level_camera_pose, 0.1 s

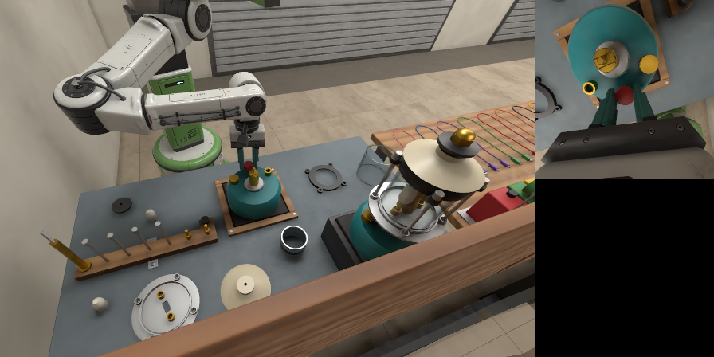R -39 533 534, 2 99 -16, -99 -1 -13, 31. Base. Camera 637, 3 75 67, 100 -4 0
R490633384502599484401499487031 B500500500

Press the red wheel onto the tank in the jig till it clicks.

R490635383502599484401500487001
